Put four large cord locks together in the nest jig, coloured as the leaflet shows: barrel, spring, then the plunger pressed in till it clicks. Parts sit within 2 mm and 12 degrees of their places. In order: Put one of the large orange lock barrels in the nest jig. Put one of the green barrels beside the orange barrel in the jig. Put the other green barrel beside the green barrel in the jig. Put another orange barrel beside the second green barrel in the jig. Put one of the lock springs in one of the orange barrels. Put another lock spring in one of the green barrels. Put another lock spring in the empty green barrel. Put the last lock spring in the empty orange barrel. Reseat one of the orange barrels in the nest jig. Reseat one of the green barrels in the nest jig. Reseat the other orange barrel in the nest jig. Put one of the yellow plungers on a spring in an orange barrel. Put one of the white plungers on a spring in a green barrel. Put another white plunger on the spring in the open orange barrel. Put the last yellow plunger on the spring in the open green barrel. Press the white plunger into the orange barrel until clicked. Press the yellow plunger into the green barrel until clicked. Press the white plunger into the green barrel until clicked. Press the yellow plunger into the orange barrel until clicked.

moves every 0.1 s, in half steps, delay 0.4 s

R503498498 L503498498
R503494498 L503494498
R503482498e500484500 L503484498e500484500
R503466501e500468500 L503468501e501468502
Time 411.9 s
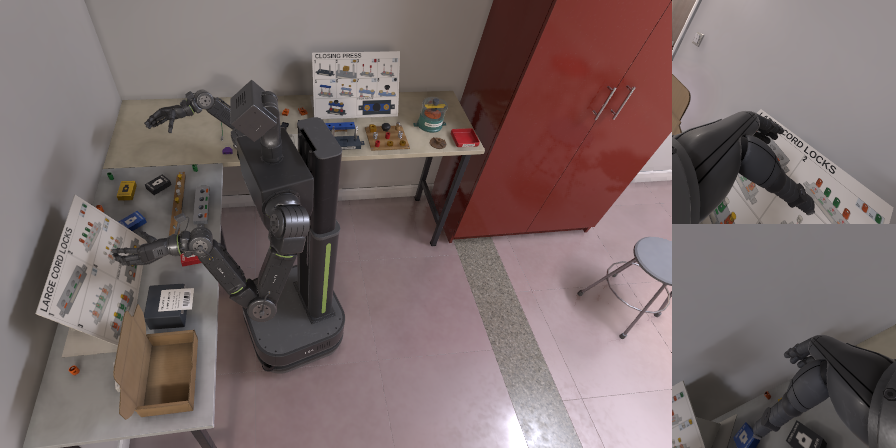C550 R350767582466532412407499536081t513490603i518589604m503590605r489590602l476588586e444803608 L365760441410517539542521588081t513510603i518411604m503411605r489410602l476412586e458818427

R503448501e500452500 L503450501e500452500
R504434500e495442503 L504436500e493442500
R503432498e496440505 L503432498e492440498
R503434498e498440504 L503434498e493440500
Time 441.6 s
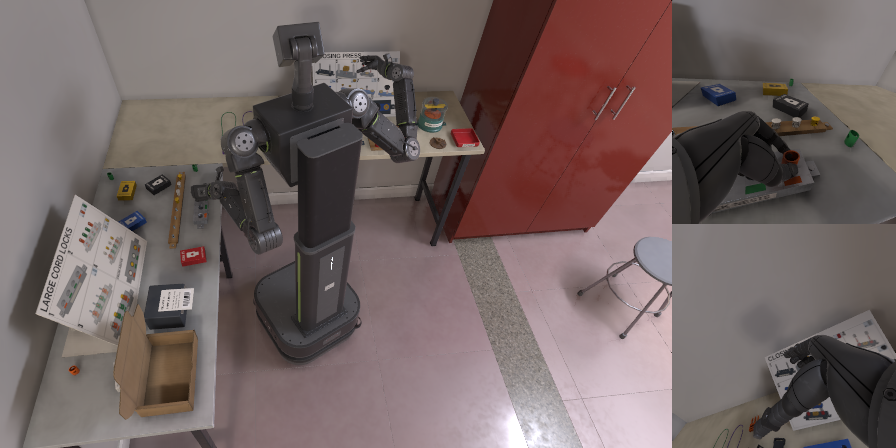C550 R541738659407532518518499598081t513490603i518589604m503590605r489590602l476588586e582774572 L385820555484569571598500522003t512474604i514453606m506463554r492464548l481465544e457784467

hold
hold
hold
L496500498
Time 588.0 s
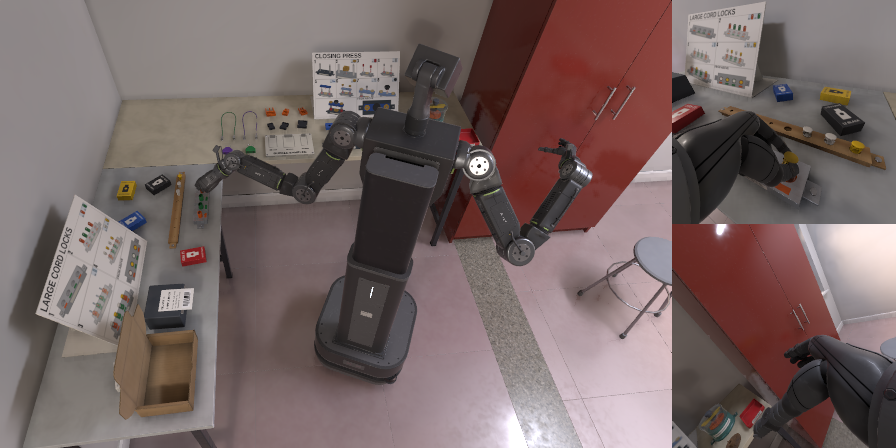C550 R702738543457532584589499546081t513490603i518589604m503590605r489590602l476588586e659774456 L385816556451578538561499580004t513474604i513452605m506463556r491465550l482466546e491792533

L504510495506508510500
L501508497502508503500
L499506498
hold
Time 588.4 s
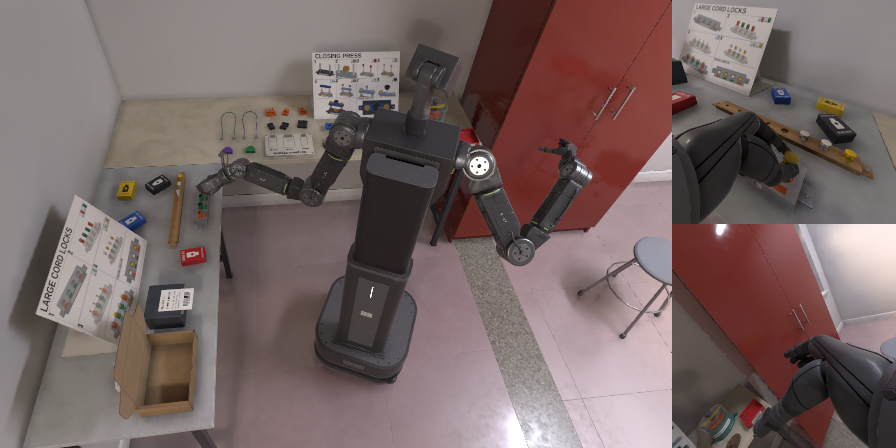C550 R703738543457532584589499546081t513490603i518589604m503590605r489590602l476588586e659774456 L386816556439563548561499579004t513475604i513452605m506463556r491465550l482466546e499795531

hold
hold
L500500500t500497499i500502499
L500502500t501500500i500501500
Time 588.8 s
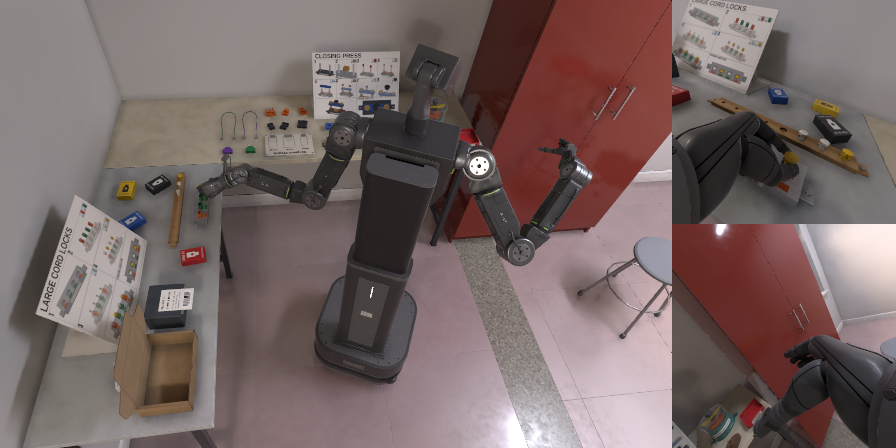C550 R702738543457532584589499546081t513490603i518589604m503590605r489590602l476588586e659774456 L386817555439561551564499577004t513475604i513452605m506463556r491465550l482466546e499795529

Lt500501500i500499500
Lt500502500i500499500
Lt500502500i500498500
Lt500503500i500497500
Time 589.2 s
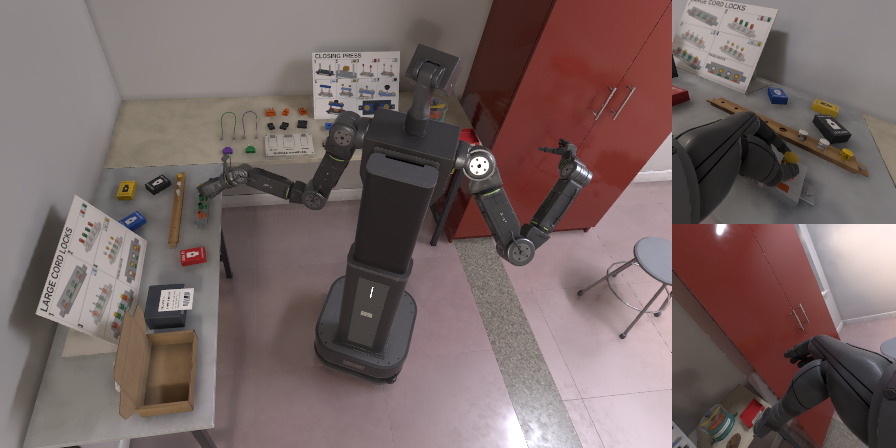C550 R702738543457532584589499546081t513490603i518589604m503590605r489590602l476588586e659774456 L386817555440561551564499577005t513475604i513452605m506463556r491465550l482466546e499795529

Lt500506500i499491500m500500502r500500502l500500501
Lt500504500r500501503l500501502
Lt500502500r500501504l500501503
Li500497500m500500502
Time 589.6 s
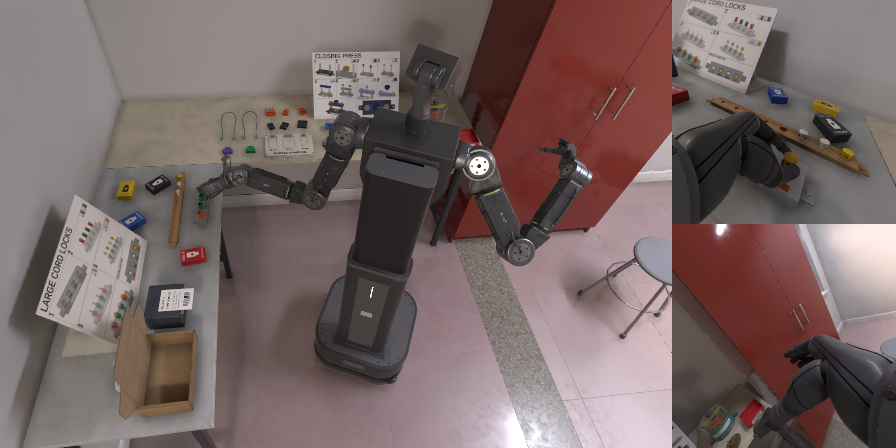C550 R702738543457532584589499546081t513490603i518589604m503590605r489590602l476588586e659774456 L386818555440561551564499577008t513477605i513450605m506463556r491465550l482466546e499795529

Lt500499500l501501502
Lr500500502l501500501
L498496501m499500502l501500501
L498488501l500500501
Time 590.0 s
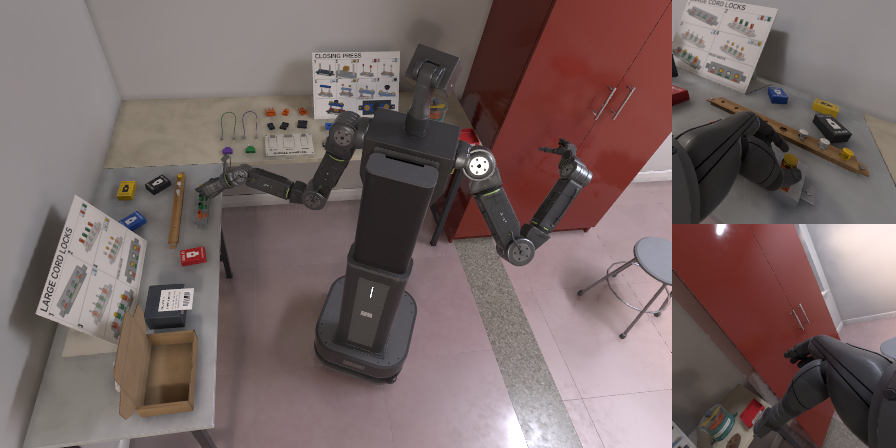C550 R702738543457532584589499546081t513490603i518589604m503590605r489590602l476588586e659774456 L386818555440561551564499577016t513481605i513442605m506463558r491466554l482467548e499795529

L492476498500496500500
L481466496499492498500m500500502
L460470492499486498500
L435486491496480498500e439476534
L417508488496476498500
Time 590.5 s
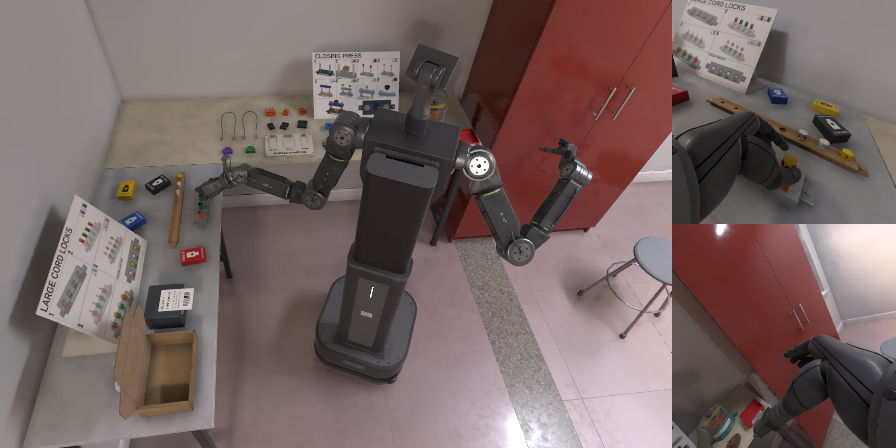C550 R702738543457532584589499546081t513490603i518589604m503590605r489590602l476588586e659774456 L386817555440561551564499577016t513480605i513441605m505463560r491466556l482467550e499795529

L410530488495474496500
L423538490495478496500
L444536493496484498500
L467524497
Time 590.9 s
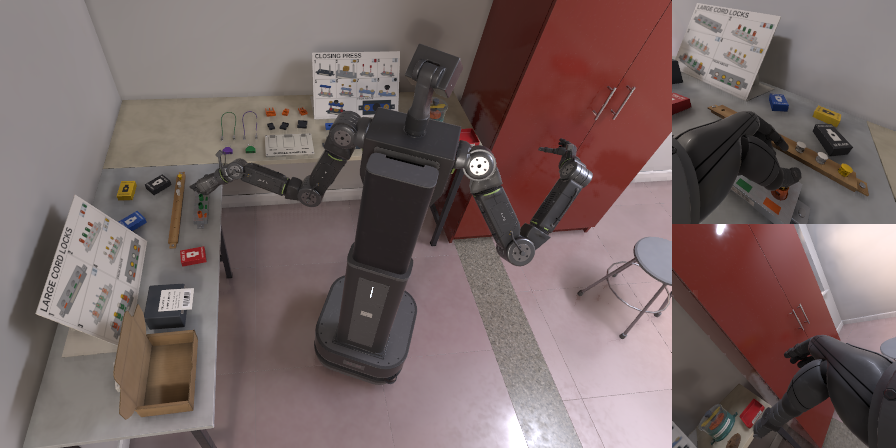C550 R703738543457532584589499546081t513490603i518589604m503590605r489590602l476588586e659774456 L378813554436562546558499582016t513480605i513441605m505463562r491466556l482468550e490792534

L483514499
hold
L498504501
hold
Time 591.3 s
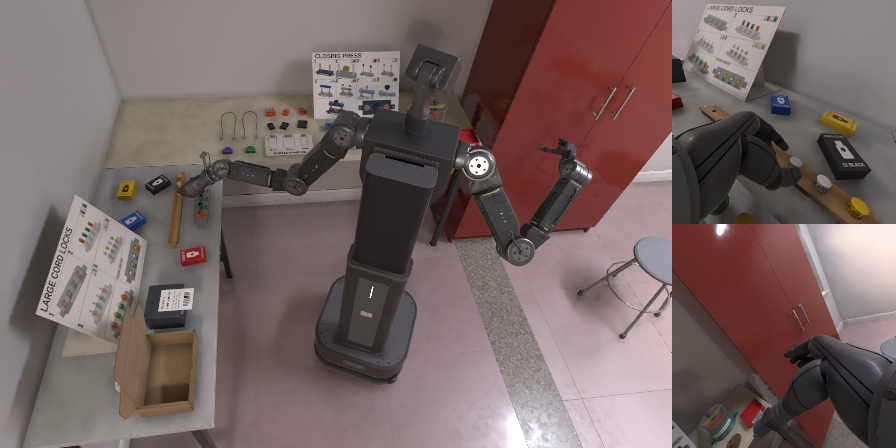C550 R702738543457532584589499546081t513490603i518589604m503590605r489590602l476588586e659774456 L367818552433564537549500587016t513480605i513441605m505463562r491466556l482468550e481786539

hold
hold
hold
L497504502502500499500
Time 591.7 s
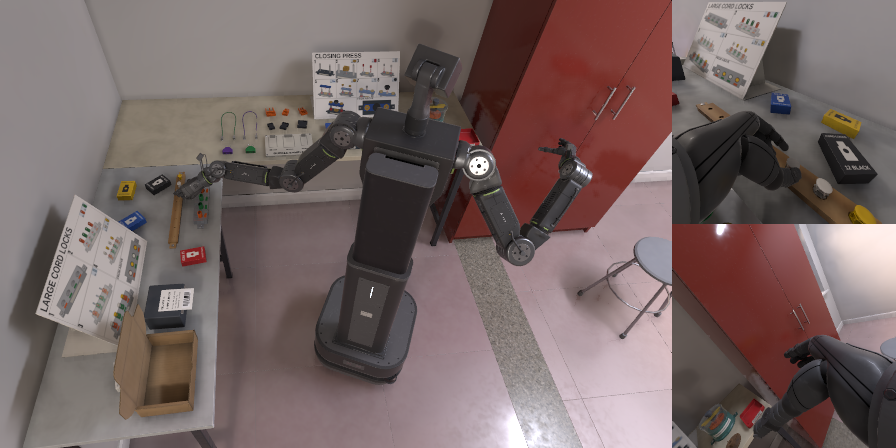C550 R702738543457532584589499546081t513490603i518589604m503590605r489590602l476588586e659774456 L364820552432564536547501588016t513480605i513441605m505463562r491466556l482468550e478784541

L492510505
L492516505
L493520504t500497500i500503500
L497516502t500495500i500505500
L498510501t500495500i500505500
Lt500495500i500505500
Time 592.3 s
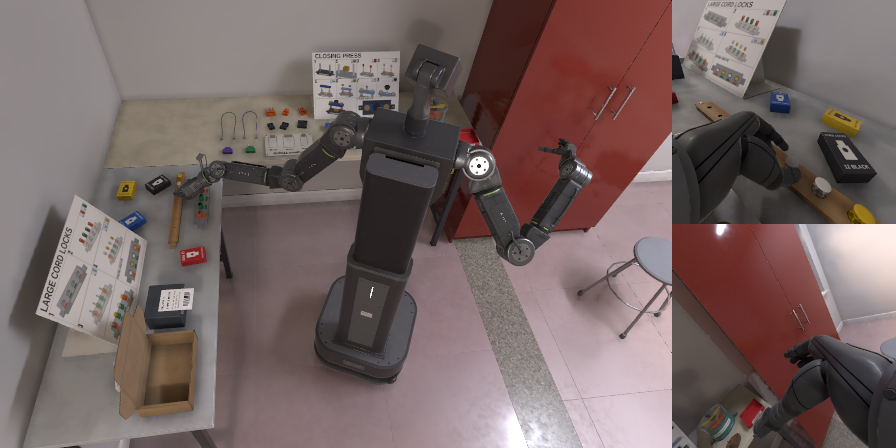C550 R702738543457532584589499546081t513490603i518589604m503590605r489590602l476588586e659774456 L364821553432564536547500588016t513480605i513441605m505463562r491466556l482468550e477783541

L502502499t500496500i500505500
Lt500496500i500505500
Lt500495500i501506500
Lt500499500i500502500
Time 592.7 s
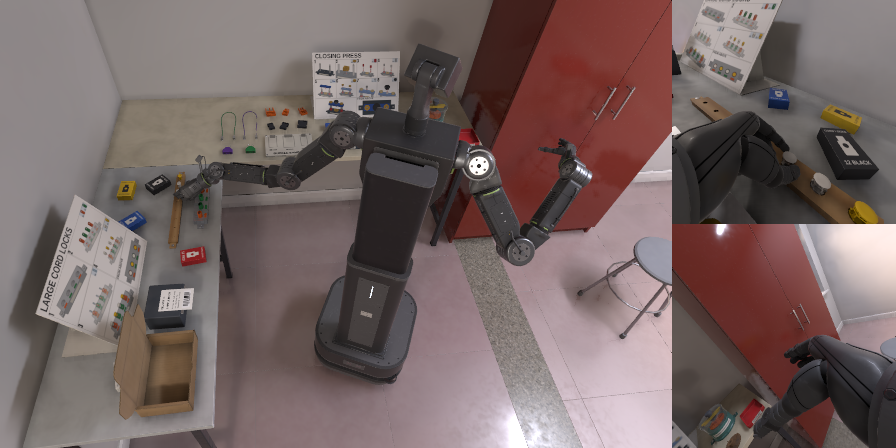C550 R702738543457532584589499546081t513490603i518589604m503590605r489590602l476588586e659774456 L363823553432564536547500588010t513476605i513444605m505463562r491466556l482468550e476782541

Lt500495498i501506498m500500499r500500499l500500499
Lt500494497i501506497m500500497r500500497l501500498
Lt500491498i501508498
L500498500m500500497l501500498
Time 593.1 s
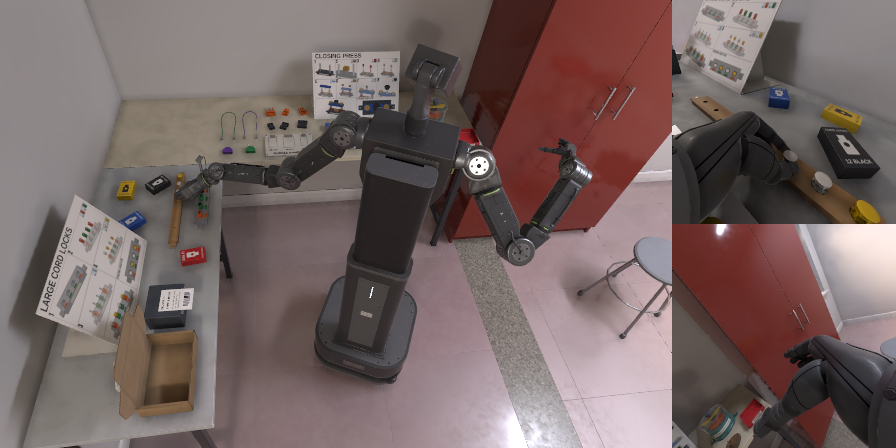C550 R702738543457532584589499546081t513490603i518589604m503590605r489590602l476588586e659774456 L363824553432564536547500588004t513473605i513449606m505463562r491466556l482468550e476782541

L500494500m500500497r500500498l500500498
L500490500r500500498
L500486500
L506480499499500498500t501492498m500500498r500499498l500499499
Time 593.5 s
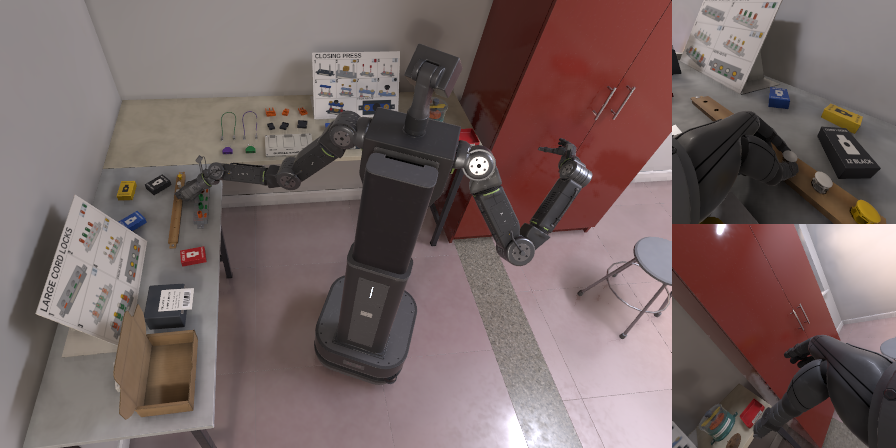C550 R702738543457532584589499546081t513490603i518589604m503590605r489590602l476588586e659774456 L363824553432564536547500588003t513472604i513450606m505463560r491466553l482467548e476782541

L514472496497500495500
L535462488493504488500
L563454480489506479500
L588454471485510472500e560540464
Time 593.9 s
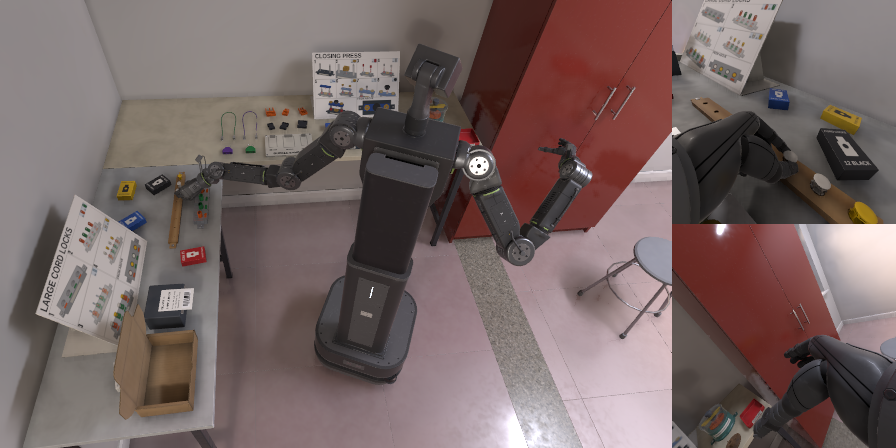C550 R702738543457532584589499546081t513490603i518589604m503590605r489590602l476588586e659774456 L363822553432564536547500588003t512472605i513450606m505463557r492467551l482467547e476783541

L603460468481514467500
L595476471484514470500
L574492479488510477500
L546504487
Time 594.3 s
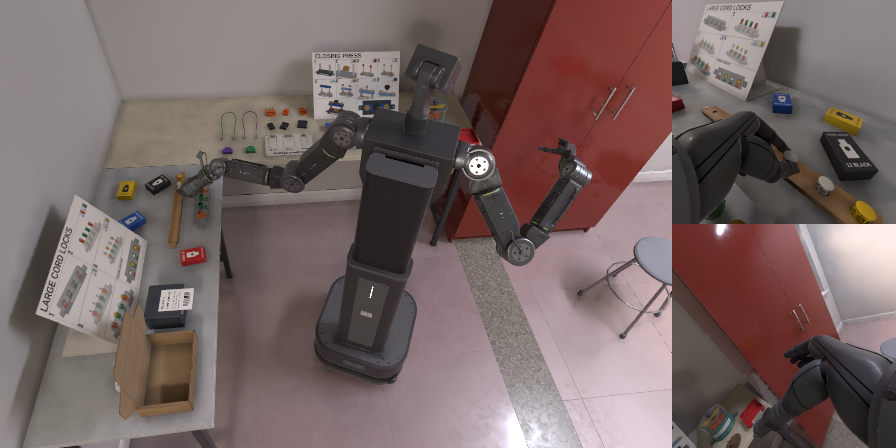C550 R702738543457532584589499546081t513490603i518589604m503590605r489590602l476588586e659774456 L369816551438571534549500587003t513472605i513450606m505463556r492466550l482466546e483788539

L525508494
L510508496
hold
hold
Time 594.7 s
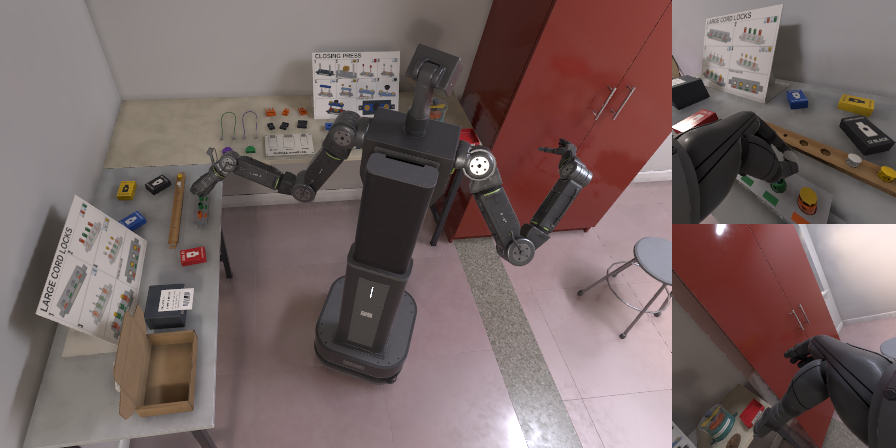C550 R702738543457532584589499546081t513490603i518589604m503590605r489590602l476588586e659774456 L385813546452582532554499584003t513472605i513450606m505463556r492466550l482466546e491792534

hold
hold
hold
L500504500498514501500
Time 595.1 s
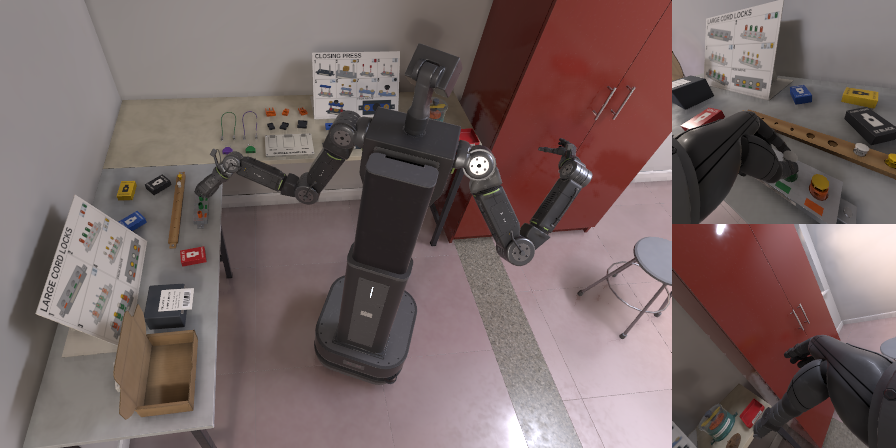C550 R702738543457532584589499546081t513490603i518589604m503590605r489590602l476588586e659774456 L387814545453583531554499584003t513472605i513450606m505463556r492466550l482466546e492792533

L500508500497526502500
L500512500498524501500
L498510501
L498508501503506505500
L498506501509502511500
L500506500517502520500
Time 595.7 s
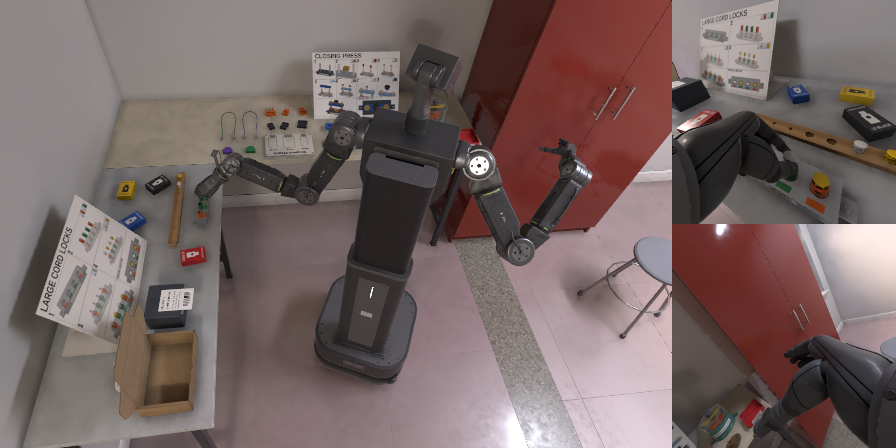C550 R702738543457532584589499546081t513490603i518589604m503590605r489590602l476588586e659774456 L387815545455583533559500581003t513472605i513450606m505463556r492466550l482466546e493793531

L505506497524500527500
L507506493524500530500
L509508492521500527500
L506508494514504519500
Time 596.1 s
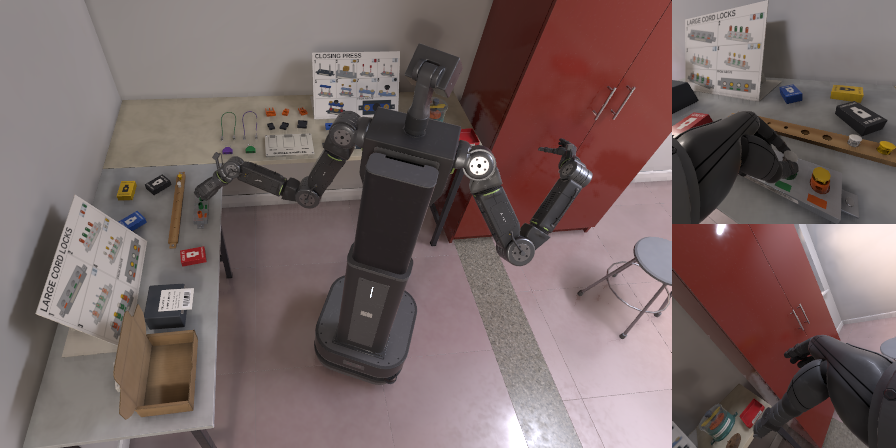C550 R702738543457532584589499546081t513490603i518589604m503590605r489590602l476588586e659774456 L386816546454581538564501576003t513472605i513450606m505463556r492466550l482466546e495793529

L504508495508508509500
hold
hold
Lt502492498r500499499l500499499
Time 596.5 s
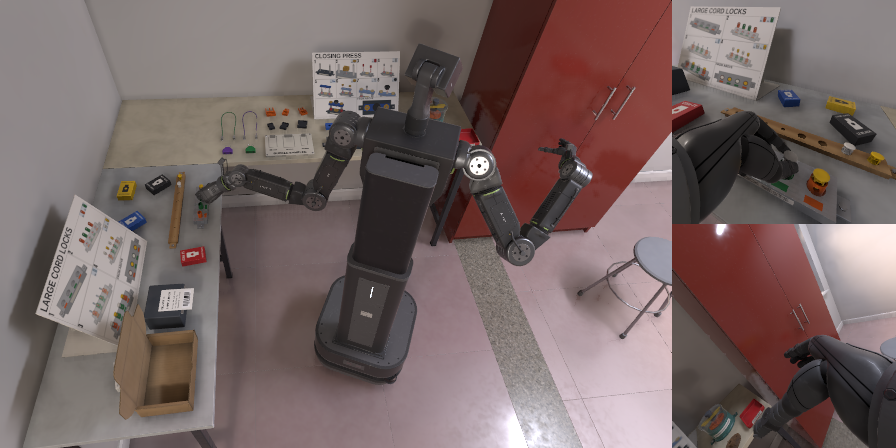C550 R702738543457532584589499546081t513490603i518589604m503590605r489590602l476588586e659774456 L387817545444569547565501576003t513472605i513450606m505463556r492466550l482466546e500795528

hold
hold
hold
Lt500494498i501506498
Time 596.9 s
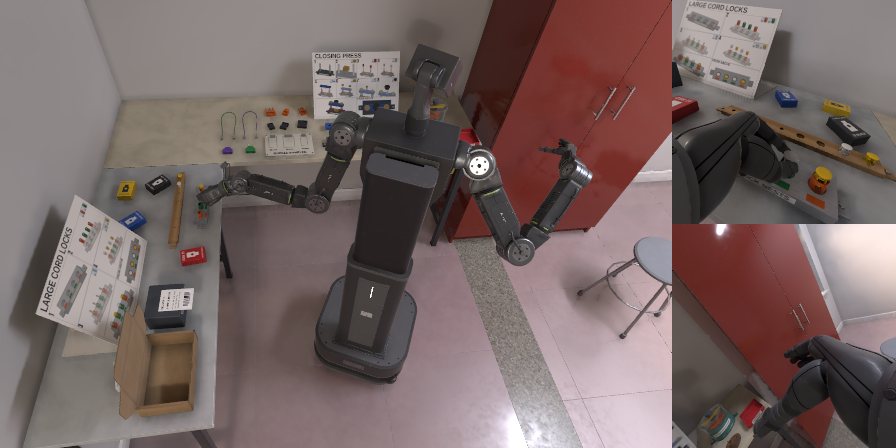C550 R702738543457532584589499546081t513490603i518589604m503590605r489590602l476588586e659774456 L387817545443565551567501574003t513472605i513450606m505463556r492466550l482466546e502795525

L498502501t500498499i500502499
Lt500501500i500499500
Lt500501500i500498500
Lt500502500i500498500
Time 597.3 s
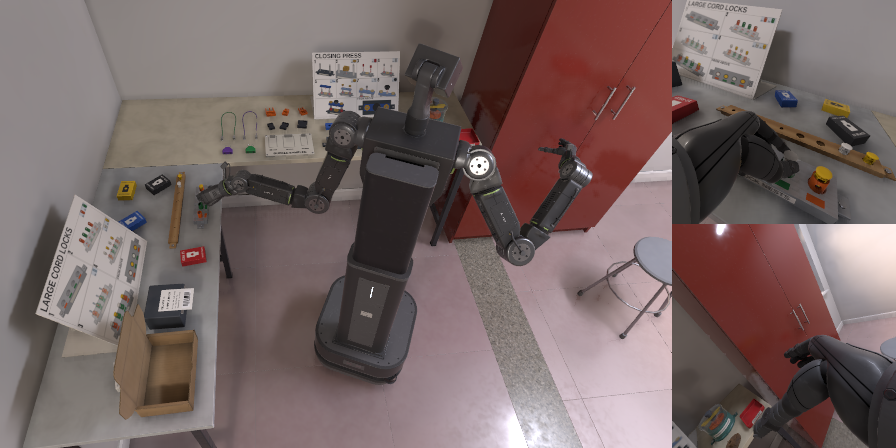C550 R702738543457532584589499546081t513490603i518589604m503590605r489590602l476588586e659774456 L387818545443565551567501574003t514472605i513450606m505463556r492465549l482465545e502795525

Lt500502500i500498500
Lt500505500i499494500m500500501r500500501l500500501
Lt499507500i499492500m500500502r500501502
Lt499505499r500501504
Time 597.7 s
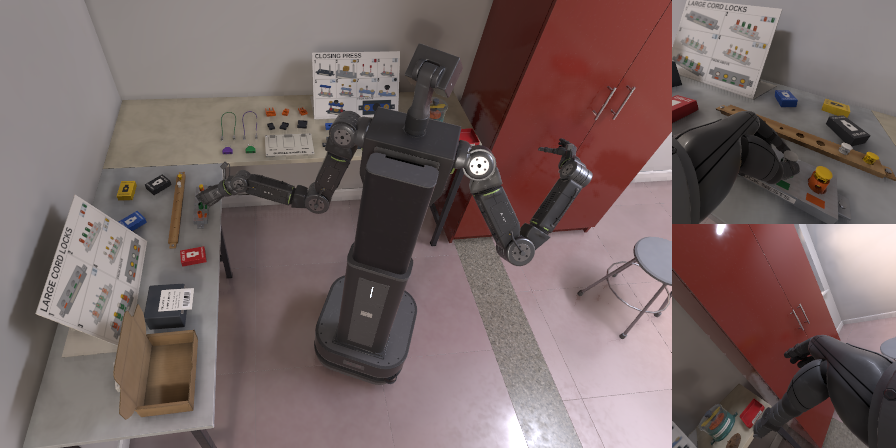C550 R702738543457532584589499546081t513490603i518589604m503590605r489590602l476588586e659774456 L387818545443565551567501574006t514474605i513448606m505463556r492465549l482465545e502795525

Li500497499m500500502r500501504l501502503
Lm500500502r500501504l501501503
Lr500500502l501501502
L500494500m500500502r500500501l500500501
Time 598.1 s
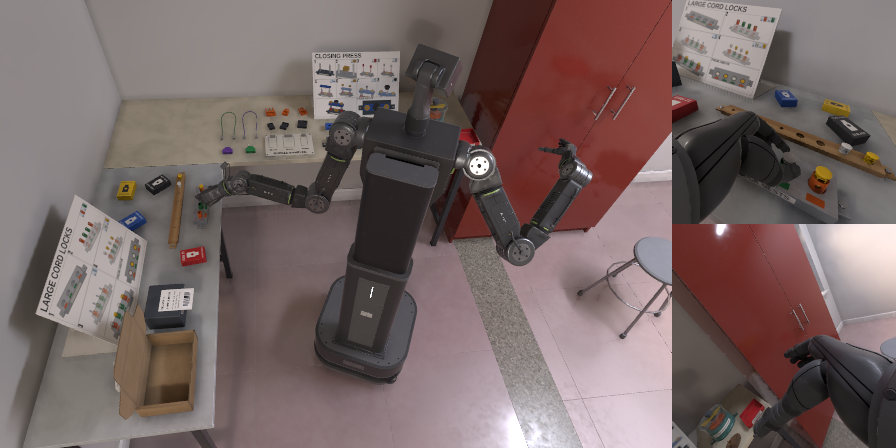C550 R702738543457532584589499546081t513490603i518589604m503590605r489590602l476588586e659774456 L387818545443565551567501574014t513479605i512442606m505463557r492465551l481465546e502795525

L498484501m500500502l500500501
L489470509499496498500e484496505
L473456521498492497500m500500502l500500501
L448458542497484495500
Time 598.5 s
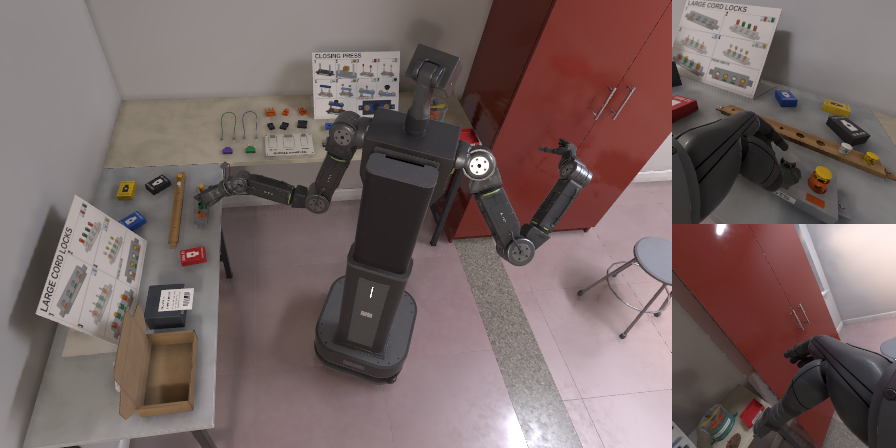C550 R702738543457532584589499546081t513490603i518589604m503590605r489590602l476588586e659774456 L387818545443565551567501574016t513481604i513441605m505463559r492466555l482467548e502795525

L422472563495476492500
L402498578494470490500
L397526584491468489500e384424608
L411542573492474491500
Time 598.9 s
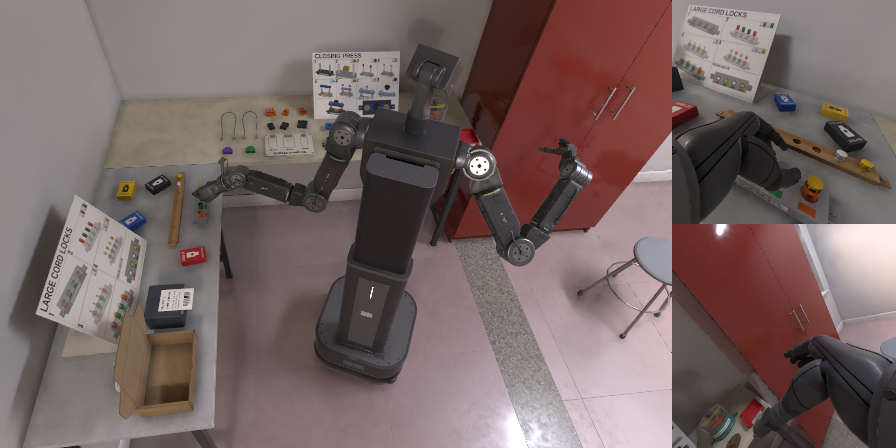C550 R703738543457532584589499546081t513490603i518589604m503590605r489590602l476588586e659774456 L384812547442566548564500577016t513481604i513440605m505463562r492466555l482467550e497794529

L439544550494482494500
L468536527
L488524510
hold
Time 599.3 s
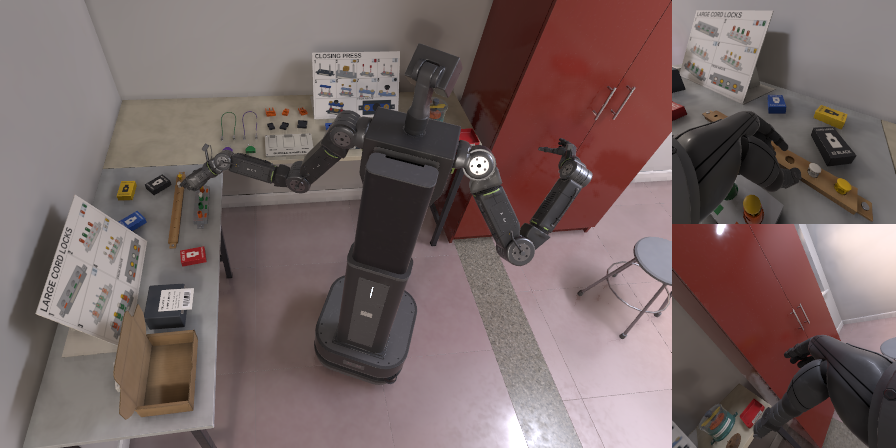C550 R702738543457532584589499546081t513490603i518589604m503590605r489590602l476588586e659774456 L367815560439571536551500586016t513481604i513440605m505463562r492466555l482467550e479784546

L500506500
L500502500
hold
hold
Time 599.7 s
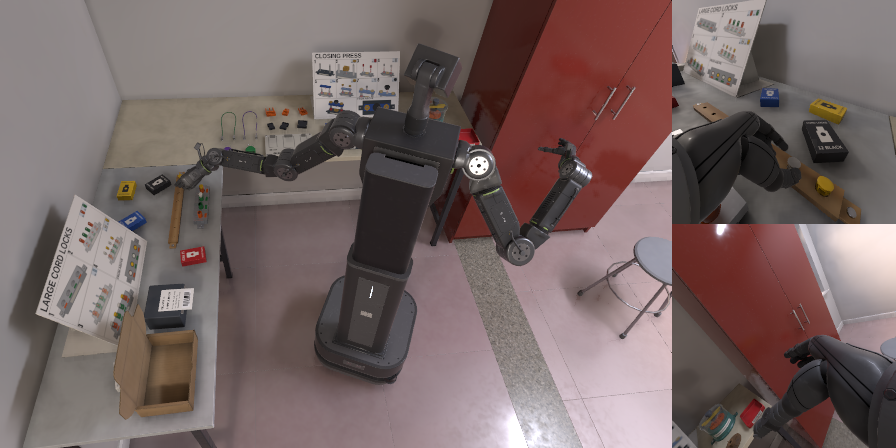C550 R702738543457532584589499546081t513490603i518589604m503590605r489590602l476588586e659774456 L363820563439572532547501588016t513481604i513440605m505463562r492466555l482467550e473778549

hold
L495504503
L490510504502498499500
L489516505
L492518503t500498500i500502500
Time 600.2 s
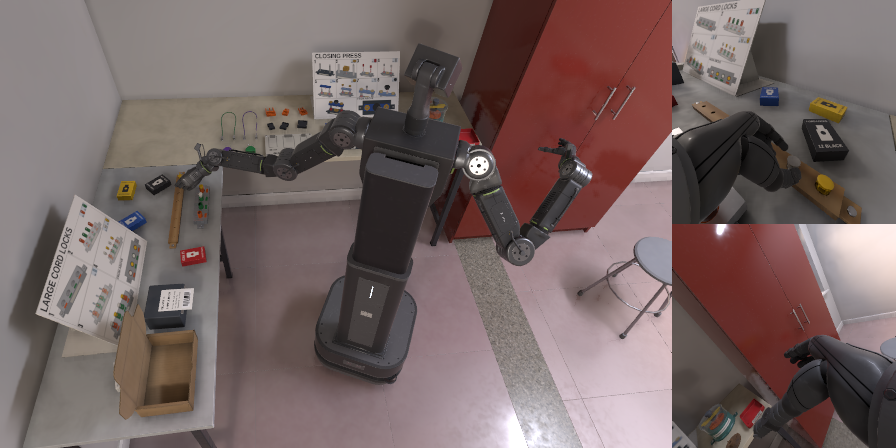C550 R702738543457532584589499546081t513490603i518589604m503590605r489590602l476588586e659774456 L363820563439572532547501588016t513481604i513440605m505463562r492466555l482467550e473778549

L497514502t500496500i500504500
L500510500
Lt500497500i500504500
Lt500497500i500504500
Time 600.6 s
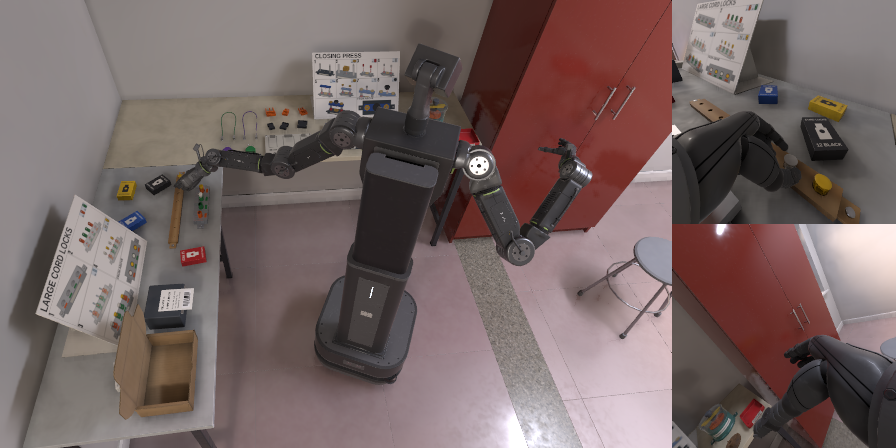C550 R702738543457532584589499546081t513490603i518589604m503590605r489590602l476588586e659774456 L362822564439572532547500589016t513480604i513441605m505463562r492466555l482467550e470775549

Lt500497500i500504500
Li500504500
Lt500497500i501504500
Lt500497500i501504500
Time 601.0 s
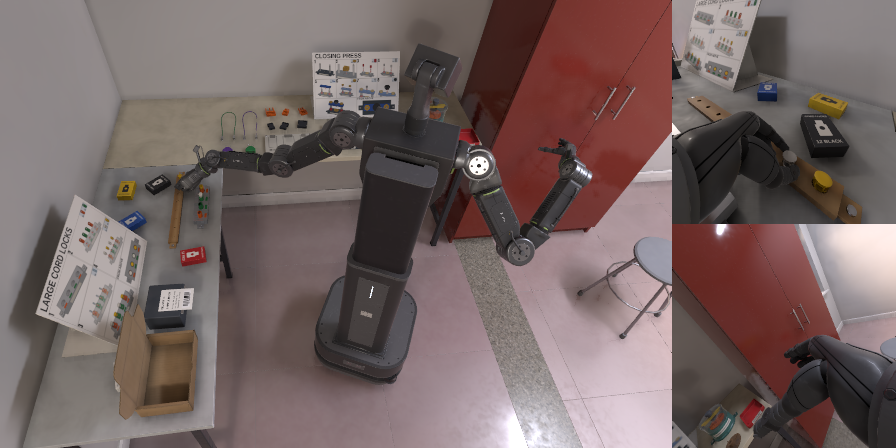C550 R702738543457532584589499546081t513490603i518589604m503590605r489590602l476588586e659774456 L361824564439572532547500589010t513476604i513445605m505463562r492466555l482467550e469774549

Lt500497500i501504500
Lt500498499i500503499
Lt500497499i500504499m500500498r500500498l500500499
L502496499t500495499i500505499m500500497l500500498
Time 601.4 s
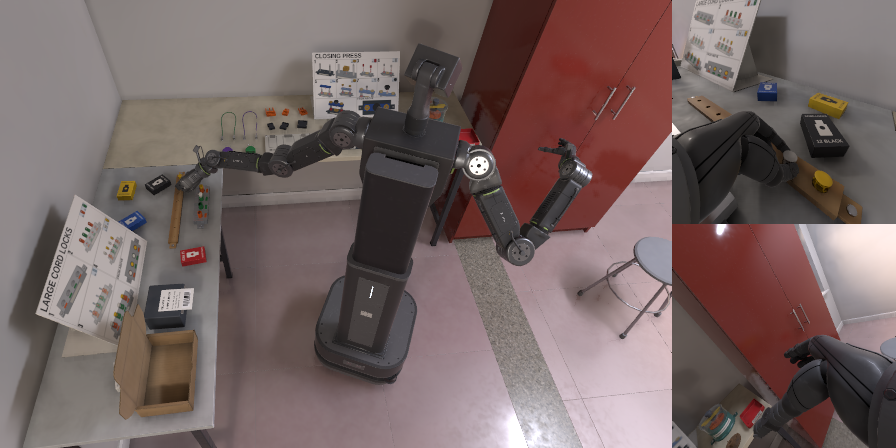C550 R702738543457532584589499546081t513490603i518589604m503590605r489590602l476588586e659774456 L361824564439572532547500589005t513474604i513449605m505463562r492466555l482467550e469774549

L502490499r500500497
L502486499m500500497l501500498
L504480495i501505498
L511476484t501495499r500499499
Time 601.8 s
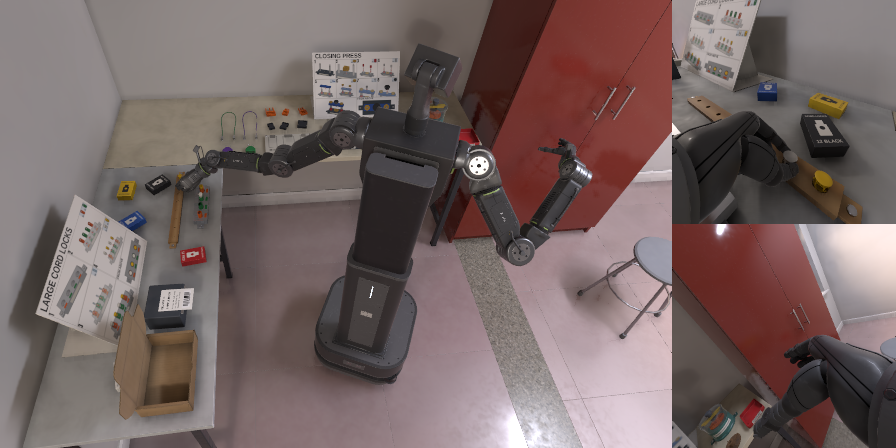C550 R702738543457532584589499546081t513490603i518589604m503590605r489590602l476588586e659774456 L361824564439572532547500589004t513473604i513450606m505463560r492466554l482467549e469774549

L526470462498504497500
L544466435494506490500m500500499r500499499l500499499
L561466412490510485500t501494498i501505498
L567468399487512482500t500493498m500500499r500500499l500499499
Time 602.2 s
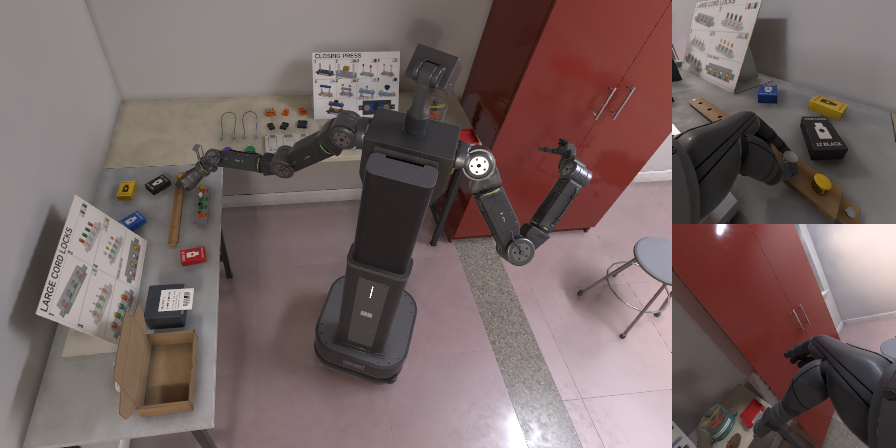C550 R702738543457532584589499546081t513490603i518589604m503590605r489590602l476588586e659774456 L362821564439572532547500589004t513473605i513450606m505463558r492466552l482467547e470775549

L571474394487512480500m500500499r500500499l500500499
L571478394487512480500i501506499
L572484393487512480500
L572490393487512480500e545526425
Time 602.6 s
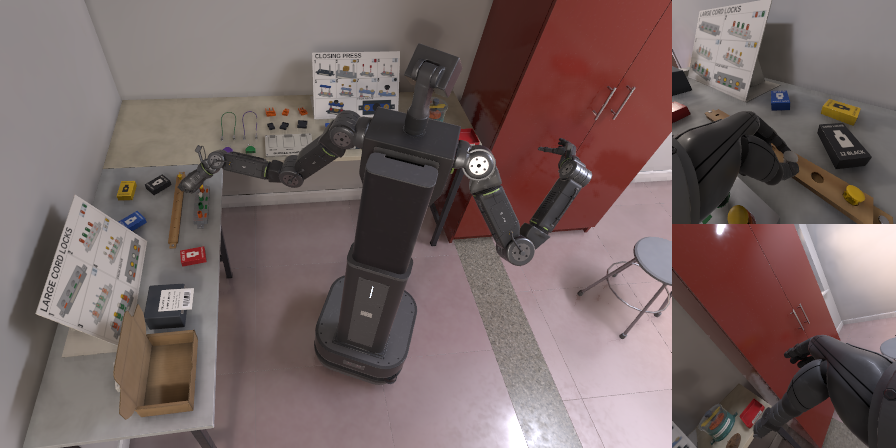C550 R702738543457532584589499546081t513490603i518589604m503590605r489590602l476588586e659774456 L370816551446578532551500586004t513473604i514450605m506463557r492465551l482466546e481785543

L564496406489510483500e541518430
L549502427493506488500e533512446
L531508455
L516510476
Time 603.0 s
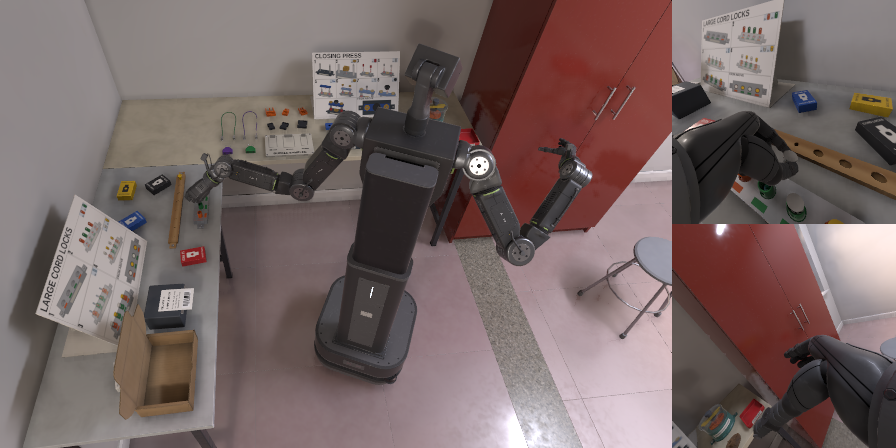C550 R702738543457532584589499546081t513490603i518589604m503590605r489590602l476588586e659774456 L383813534457585530556500583004t513473604i514450606m506463556r492465550l482466545e489791532

L506508491
hold
hold
hold
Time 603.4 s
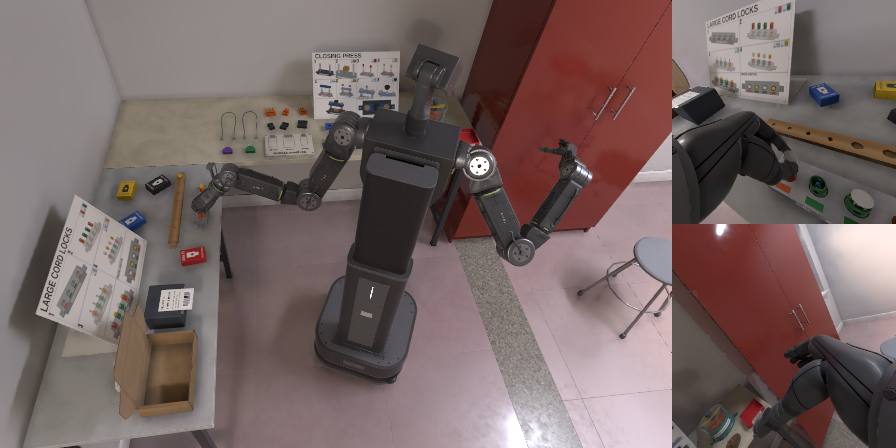C550 R702738543457532584589499546081t513490603i518589604m503590605r489590602l476588586e659774456 L389813524462588528559500581004t513473604i514450606m506463556r492465550l482466545e493793526

hold
L500500500
Lt501494499r500499499
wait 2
L500504500502504499500
L500506500502508499500
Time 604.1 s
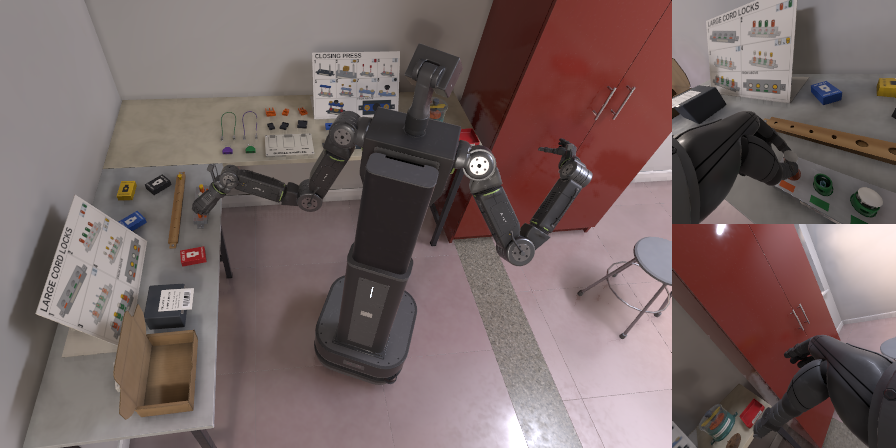C550 R702738543457532584589499546081t513490603i518589604m503590605r489590602l476588586e659774456 L389814524462588528559500581004t513473604i514450606m506463556r492465550l482466545e494793525

L500508500
L500508500503504501500
L498506501505502504500
L498506501509500511500
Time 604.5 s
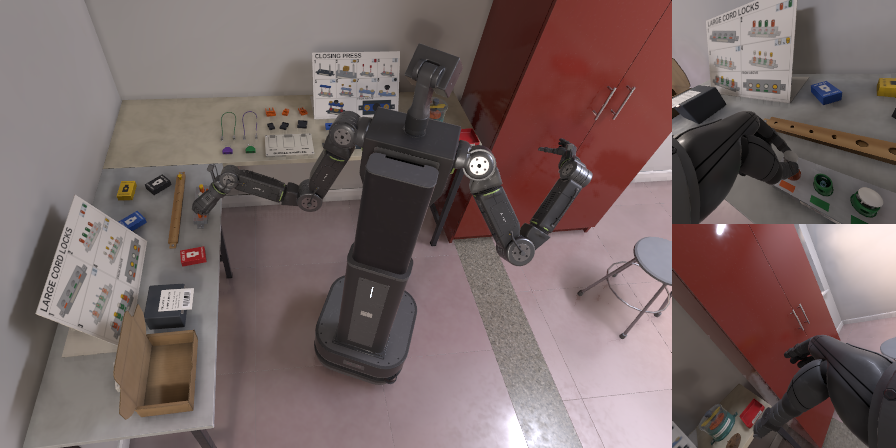C550 R702738543457532584589499546081t513490603i518589604m503590605r489590602l476588586e659774456 L389815524463588529559499580004t513473605i514450606m506463556r492464549l482466545e494793524

L502506499516500521500
L505506497523500528500
L508508495524500530500
L510510494521500527500
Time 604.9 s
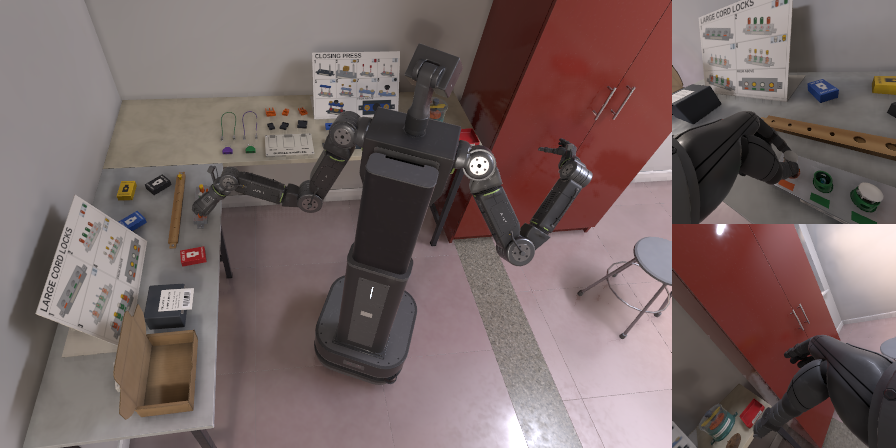C550 R702738543457532584589499546081t513490603i518589604m503590605r489590602l476588586e659774456 L389816524462587531561498579004t513473605i514450606m506463556r492464549l482466545e495793524

L508510495514504519500
L503506498508508509500
L501504497502508503500
hold
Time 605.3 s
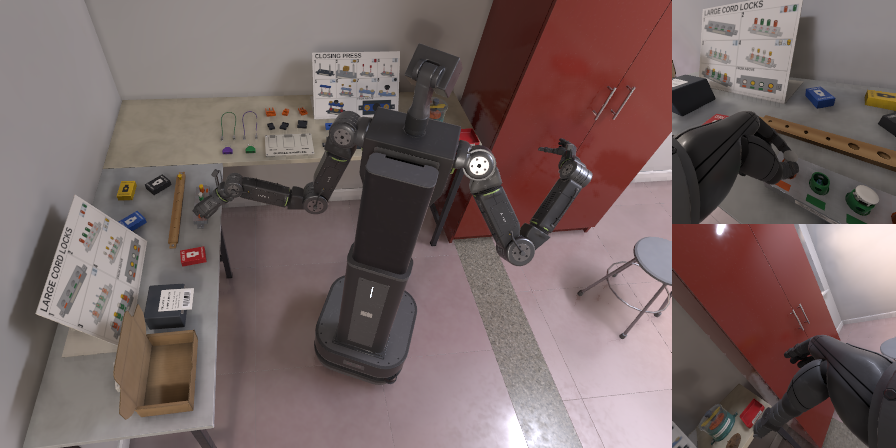C550 R702738543457532584589499546081t513490603i518589604m503590605r489590602l476588586e659774456 L390816523451577541562498579004t513473605i514450606m506463556r492464549l482466545e501795523

hold
hold
hold
hold
